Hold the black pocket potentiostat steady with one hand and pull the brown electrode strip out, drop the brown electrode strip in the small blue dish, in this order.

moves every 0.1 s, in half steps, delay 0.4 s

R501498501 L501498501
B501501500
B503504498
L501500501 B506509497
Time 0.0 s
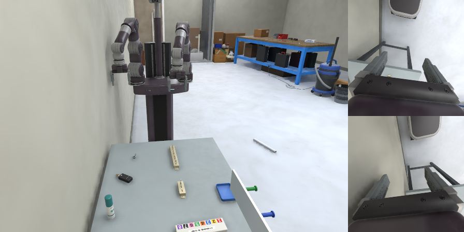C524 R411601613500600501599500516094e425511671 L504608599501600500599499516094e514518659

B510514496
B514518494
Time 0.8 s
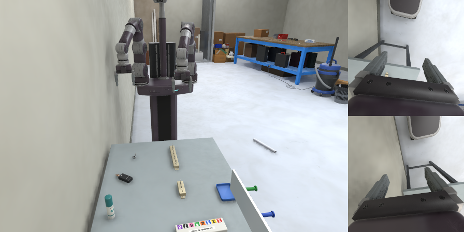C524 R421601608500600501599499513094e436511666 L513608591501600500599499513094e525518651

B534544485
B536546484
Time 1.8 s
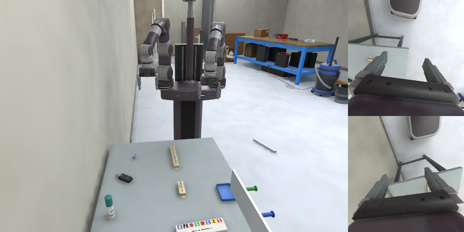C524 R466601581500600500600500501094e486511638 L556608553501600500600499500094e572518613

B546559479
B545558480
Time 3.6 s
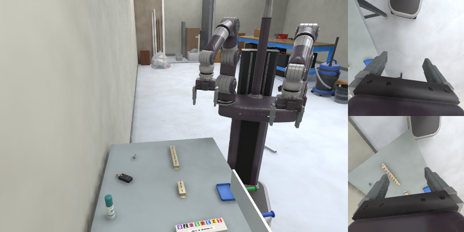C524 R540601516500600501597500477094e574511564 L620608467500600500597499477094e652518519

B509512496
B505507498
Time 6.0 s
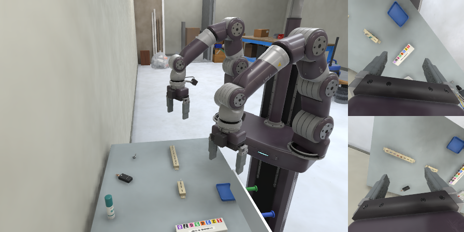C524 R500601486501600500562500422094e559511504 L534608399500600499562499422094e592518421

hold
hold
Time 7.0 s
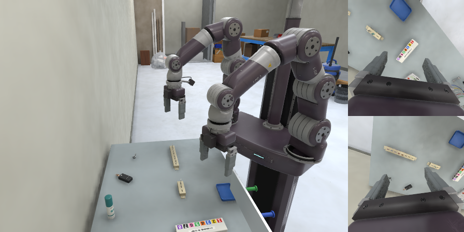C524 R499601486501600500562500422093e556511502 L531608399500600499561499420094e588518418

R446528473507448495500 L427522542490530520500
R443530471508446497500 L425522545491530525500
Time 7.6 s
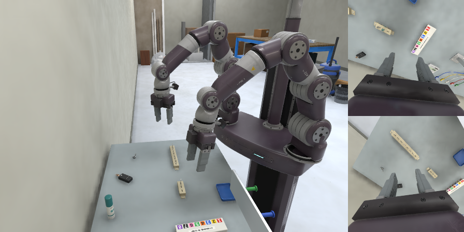C524 R482610478504599510594500465049e536515494 L509615411478597492533500406058e581522423

R437534468509446502500 L421526553499532528500
R439536470510446504500 L421528553500532527500
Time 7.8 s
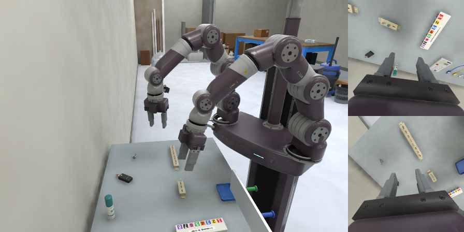C524 R477612476503599513598499480049e529519490 L502618415471595492525500403058e576524425

R439538470509446505500 L425530551501532525500
R439540470507446507500 L426532550501532525500
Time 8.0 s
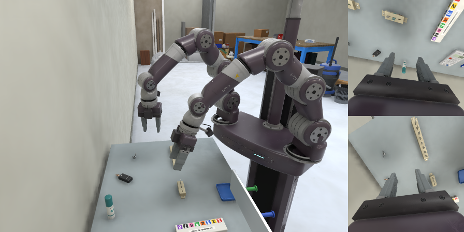C524 R470616472501599516600499499049e522523486 L494621420463593494513499401058e572527426

R443540471507446507500 L429532549503530527500
R447542472507446507500 L432532549506530527500
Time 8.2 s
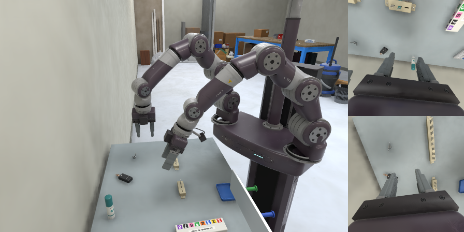C524 R463621469497598520598499519049e517527482 L485624426454589499501500400058e567531427

R449544473506446508500 L436534548507532525500
R453544474506446508500 L440534546507532525500
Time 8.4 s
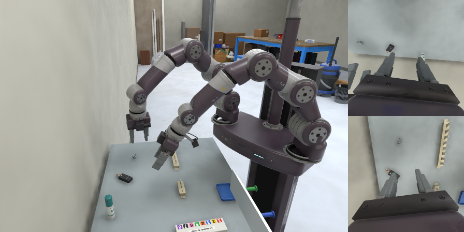C524 R456625466492597521592499539049e513532479 L476628431447584506489500401058e562537428

R459542477505448510500 L447534541508530524500
R466542481503454508500 L455534535510528522500
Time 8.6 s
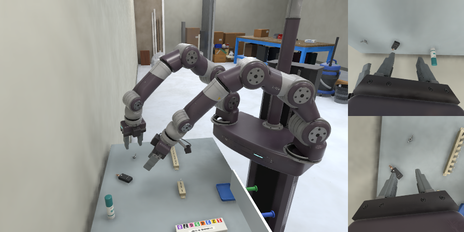C524 R450630463486597522582499557049e509536476 L469632436441579513478500402058e559545429

R474542485502466507500 L462536530508520518500
R479540487500480506500 L467536525506512511500
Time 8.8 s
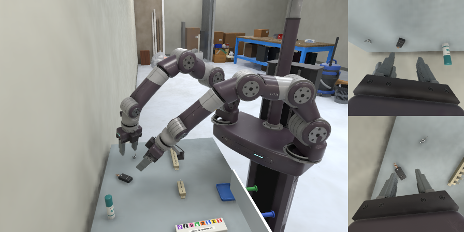C524 R443637459478595521566499575049e506541474 L460637442436573524464500407058e557556428

R490524494 L482522514503506505500
R499506499500498503500
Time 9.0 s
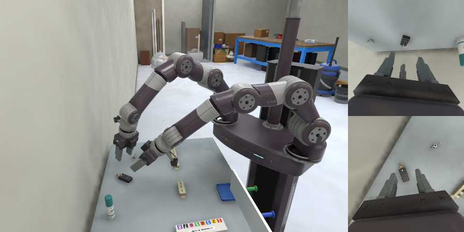C524 R440641457473595518553499585049e504544473 L456641446434567533455500410058e555566428

R503496500 L503496500
L503496500
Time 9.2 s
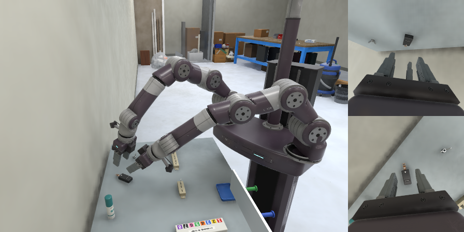C524 R438645456471594517549500587049e502548472 L453644448433565536453500412058e553574428

hold
hold
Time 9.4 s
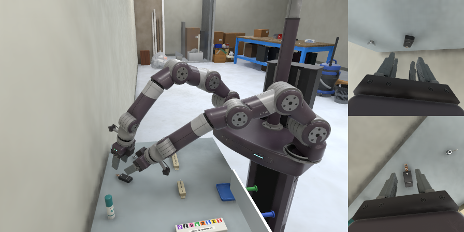C524 R437646456470594517548500588049e502548472 L452645448433565537452500412058e552576428

R503496500
L503496500
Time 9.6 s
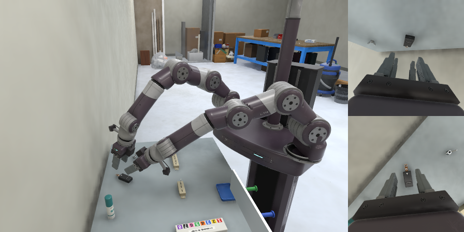C524 R437646456470594517548500588049e502548472 L452645448433564537452500412058e552576428

hold
hold
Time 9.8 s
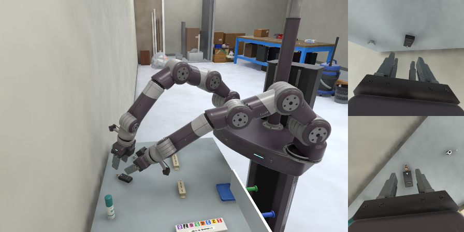C524 R437646456470594516548500588049e502548472 L452645448433564537452500412058e552576428

hold
R495520503500500500494 L493524505
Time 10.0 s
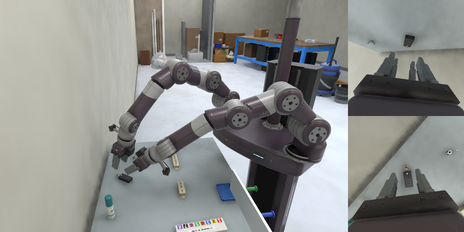C524 R437646456470594516548500588049e502548472 L452645448433564537452500412058e552576428

R488544508 L482550508500502500500
R486552509 L478560510
R488548508 L478556510
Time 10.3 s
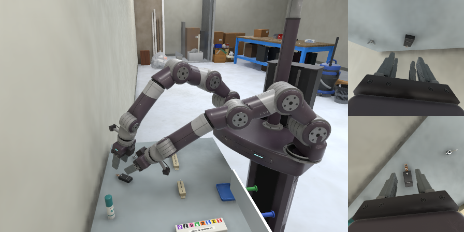C524 R437646456470594516548500588049e502548472 L452645448433564537452500412058e552576428

R493536507500502500500 L485542508500500503500
R497522506 L492528506
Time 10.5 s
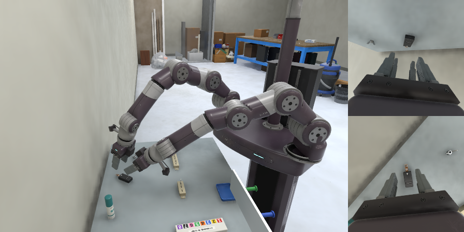C524 R436649457470594517548500588043e500552471 L450649449433565537452500412058e550581428

R500510503 L499512501
hold
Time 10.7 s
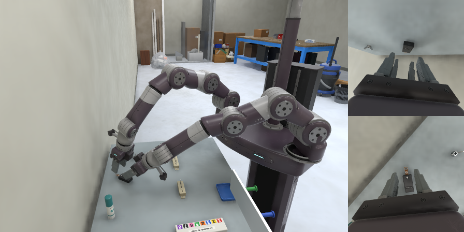C524 R434655457470594517548500588043e497556471 L447656450434565537451500413058e547588429

L503500500
hold
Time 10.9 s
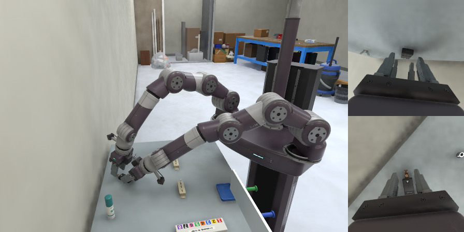C524 R433659458471594517549500587043e496558471 L445661451433564537451500413058e546592429

L503498500
hold
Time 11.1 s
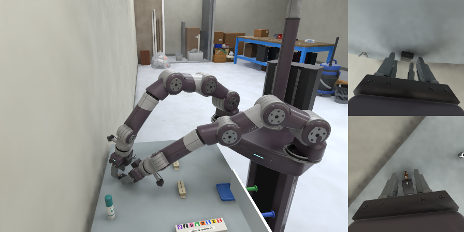C524 R433660458471594517549500587043e496559471 L445661451433564537451500413058e546593429

hold
R504496498
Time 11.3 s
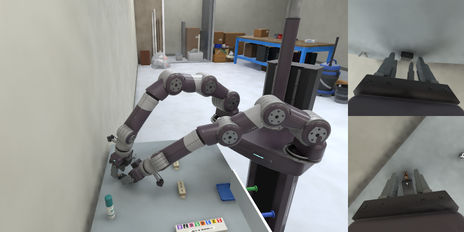C524 R433660458470594517549500587043e496559471 L445661451433564537451500413058e546593429

L504496498
hold
R503496500
hold
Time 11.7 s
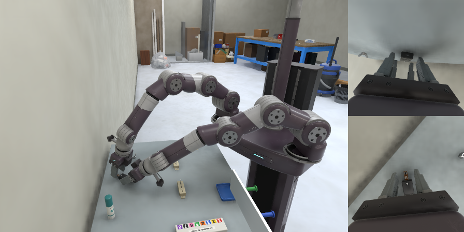C524 R433660458470594517549500587043e496559471 L445661451433564537451500413058e546593429

hold
R500506503 L504498501500500500466
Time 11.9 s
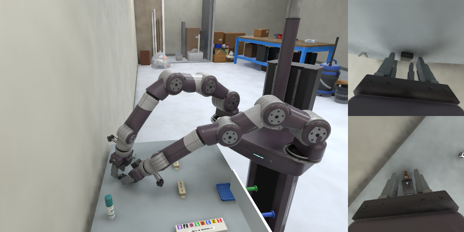C524 R433660458470594517549500587043e496559471 L445661451433564537451500413058e546593429

R497512503
R496514502499502501500
R497512503 L503498500500500500492
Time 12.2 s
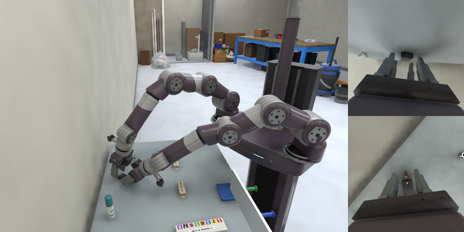C524 R433660458470594517549500587043e496559471 L445661451433564537451500413058e546593429

hold
hold
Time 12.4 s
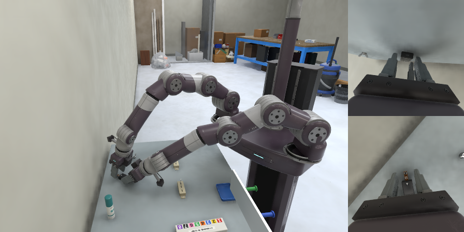C524 R432662459470594517549500587043e495560471 L445661451433564537451500413029e546593429

L504498498
hold
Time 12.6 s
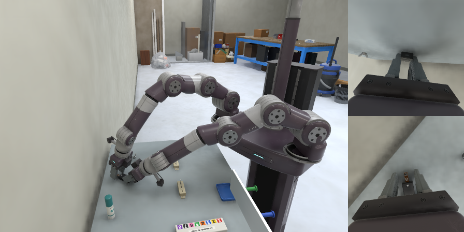C524 R432663459470594517550500587043e495562471 L445661451433564537451500413029e546593429

hold
hold
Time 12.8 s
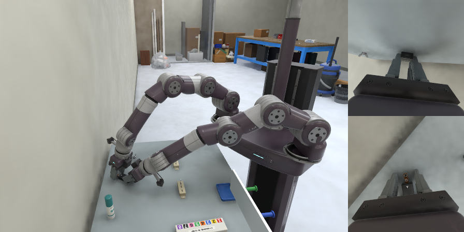C524 R432663459470594517550501587043e495562471 L445661451433564537451500413029e546593429

R501498499500500500465
hold
R503498500
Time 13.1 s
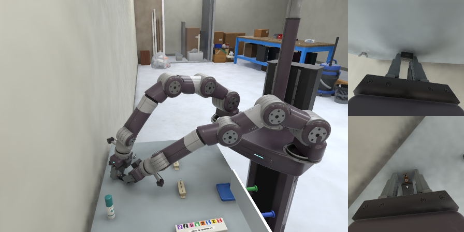C524 R432663459470594517550501587043e495562471 L445661451433564537451500413029e546593429

R504498501500500500497
hold
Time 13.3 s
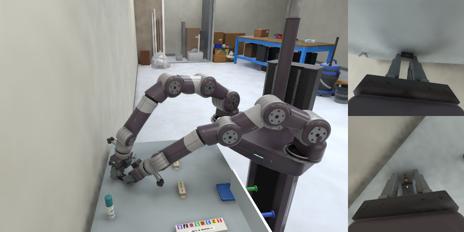C524 R432663459470594517550501587013e495562471 L445661451433564537451500413029e546593429

hold
R501498501 L501498499500500500500
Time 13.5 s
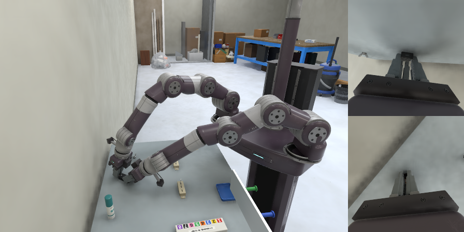C524 R432663459470594516550501587009e495562471 L445661451433564537451500413029e546593429

R497498503
R492498506
R489498509501500501500
R488496511
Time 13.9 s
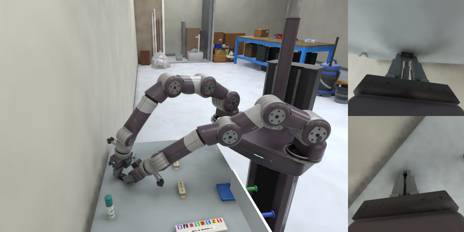C524 R432663459470594516550501587009e495562471 L445661451433564538451500413029e546593429

R491496508
R495488503
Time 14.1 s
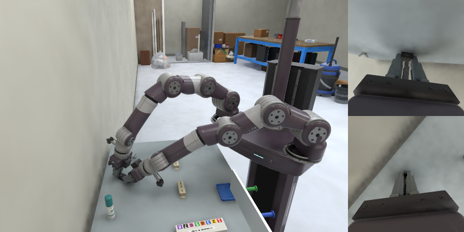C524 R431663459471594516550501587009e494562472 L445661451433564538451500413029e546593429

R500478500
R505466497
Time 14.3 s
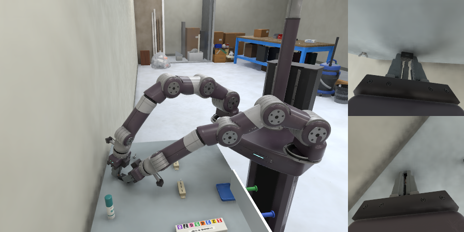C524 R429663461470594517550500587009e493563472 L445661451433564537451500413029e546593429

R512456492
R514462494
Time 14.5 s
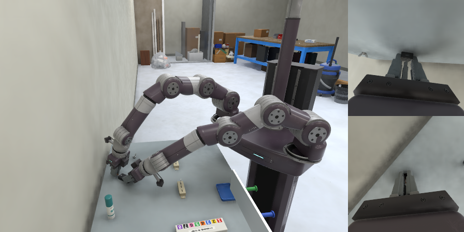C524 R428662461470594517550500587009e493563473 L445661451433564538451500413029e546593429

R508480497
hold
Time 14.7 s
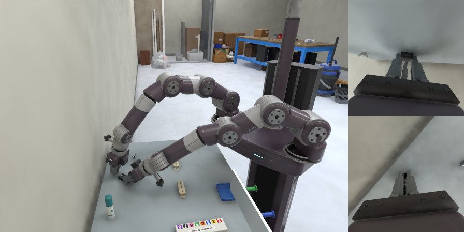C524 R429659461470594517550500587009e494560473 L445661451433564537451500413029e546593429

hold
hold
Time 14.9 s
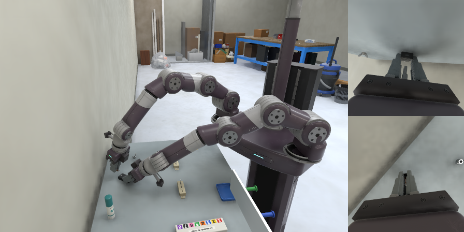C524 R430655460470594517550501587009e496557473 L445661451433564537451500413029e546593429

R506496503 L504498501500500500537
R507492504
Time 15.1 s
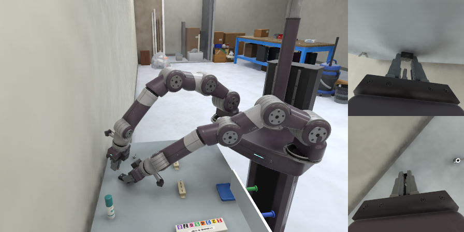C524 R430654460470594517550500587009e496557473 L445661451433564537451500413029e546593429

R512488508 L503496500
R518484510 L505492497
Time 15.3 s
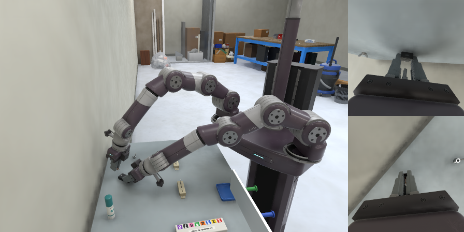C524 R430654460470594517550500587009e496557473 L445661451433564537451500413029e546593429

R525482511 L518478489
R530478511 L530460478
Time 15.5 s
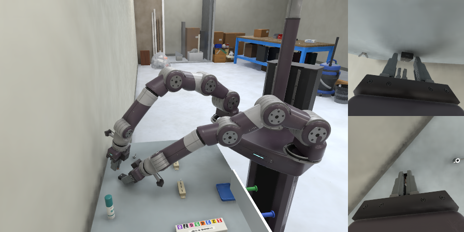C524 R431654461470594517550500587009e496556473 L445661451433564537451500413066e546593429

R542476510 L543442464500498497500
R550474507e511482502 L554432449498496493500e531408477
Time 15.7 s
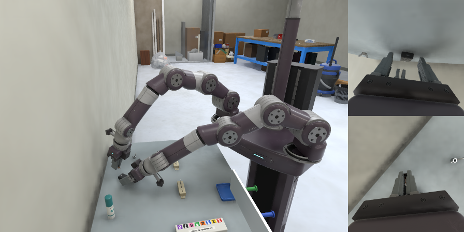C524 R432653462470594517550500587009e497554474 L445661451433564537451500413066e546592429

R558474504500498497500e513486504 L557430436494494489500e530398476
R566474498498494496500e519486503 L555434429492492485500e527400476
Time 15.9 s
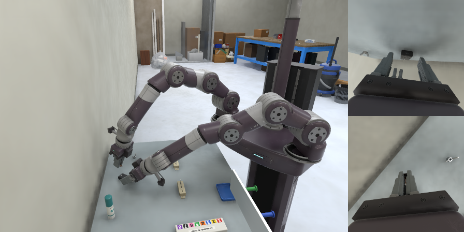C524 R436650463470594517550501587009e499550475 L450656448433564537451500413066e549588428

R576476493497492495500 L555440423492490482500
R586476488495490493500 L556446416492490482500
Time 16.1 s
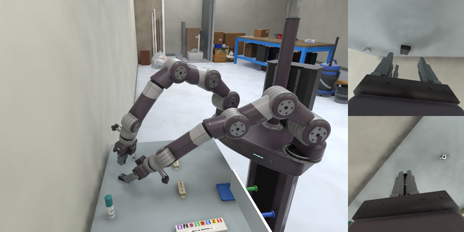C524 R441648464470594517550500587009e502546475 L455648442434566535453500412066e553578425

R593476483495490490500 L556450413492490482500
R599480479497490489500 L557456412493488481500
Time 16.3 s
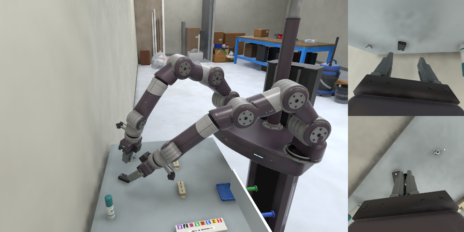C524 R449645464471595515547500588009e507542476 L461642434437571531456500410066e556568423

R606482474497488489500 L560462409492488479500
R614482471497488489500 L563468409492488479500
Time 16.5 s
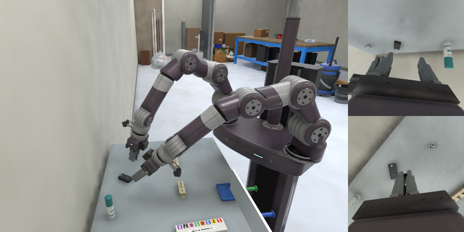C524 R456643463472595513545501589009e512537477 L466638427439574528459500409066e560559420

R620484468497488489500 L564476413493488481500
R623488465495488488500 L563482420493488481500
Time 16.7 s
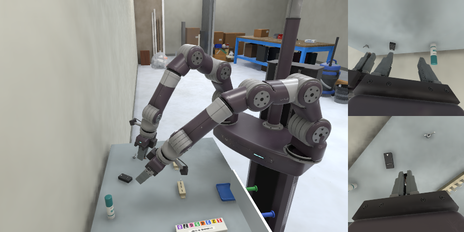C524 R466641461475596511541500591009e518533477 L472633418443579523463500407066e563552417

R622492462495488488500 L557488433493490481500
R622496459496486486500 L548494449495492485500
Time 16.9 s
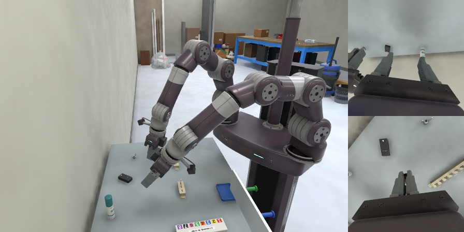C524 R481639457478597508536500593009e525529477 L480629405449584518468500405066e566546414

R622500456496486486500 L530496473
R621504455496486486500 L511496491498498496500
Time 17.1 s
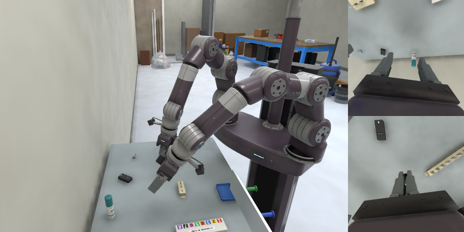C524 R491638454481598506533500594009e532526477 L485628399453587515471500404066e569543411

R619510454496486486500
R619516451498486485500
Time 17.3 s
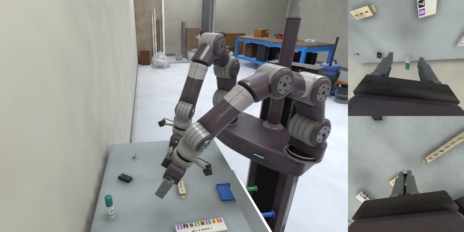C524 R507638449485599504527500596009e538524476 L491627393458590512474500403066e571541409

R611526451498486485500
R601534453496486486500
